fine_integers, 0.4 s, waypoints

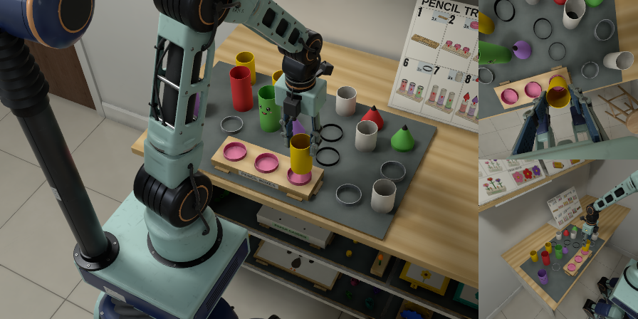R 388 -78 148, 0 0 -100, -1 -100 0, 51. Base. Camera -486 -511 1189, 55 38 -74, 50 -86 -8
38762,-7849,14804,31368,-110,-15,5058,0,0,0

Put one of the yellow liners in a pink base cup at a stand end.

38424,-7560,13953,31439,0,-97,4767,1,-4,0
